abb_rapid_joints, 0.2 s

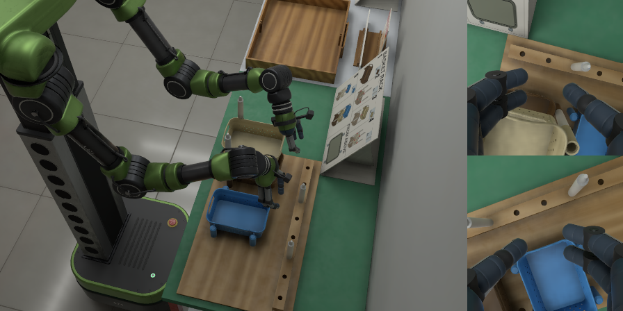R joints -8 20 98 -151 85 -70, 653 -110 1084, 33 -10 -94, -25 -97 2, 34, tips 0 -26 145, 12 25 147, -12 25 146. L joints -9 25 95 31 -87 109, 674 85 1113, 35 7 -93, 17 -99 -1, 34, tips 0 26 145, 12 -25 146, -12 -25 146. Torso joints 771. Base. Camera 762 -953 2483, -16 56 -81, 97 26 -1
T_ROB_R: MoveAbsJ [-7.8,19.5,97.9,-150.9,84.7,-69.7], vmax, fine, tool0;
T_ROB_R: g_MoveTo 33.9;
T_ROB_R: Set_thumb [0.0,-26.0,145.5];
T_ROB_R: Set_index [11.5,24.9,146.7];
T_ROB_R: Set_middle [-11.5,25.1,146.2];
T_ROB_L: MoveAbsJ [-9.3,24.7,94.8,30.8,-87.2,108.7], vmax, fine, tool0;
T_ROB_L: g_MoveTo 33.7;
T_ROB_L: Set_thumb [0.0,26.1,145.5];
T_ROB_L: Set_index [11.5,-24.7,146.4];
T_ROB_L: Set_middle [-11.5,-24.8,146.3];
Set_torso [771.1];
Set_base [0.0,0.0,0.0];

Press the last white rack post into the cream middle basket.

T_ROB_R: MoveAbsJ [-3.1,22.2,88.9,-150.5,77.9,-72.6], vmax, fine, tool0;
T_ROB_R: g_MoveTo 34.2;
T_ROB_R: Set_thumb [0.0,-26.5,145.4];
T_ROB_R: Set_index [11.5,25.5,146.6];
T_ROB_R: Set_middle [-11.5,25.2,146.1];
T_ROB_L: MoveAbsJ [-13.1,28.1,82.6,31.0,-77.6,104.7], vmax, fine, tool0;
T_ROB_L: g_MoveTo 33.6;
T_ROB_L: Set_thumb [0.0,26.6,145.4];
T_ROB_L: Set_middle [-11.5,-24.5,146.3];
Set_base [0.0,-0.1,0.0];
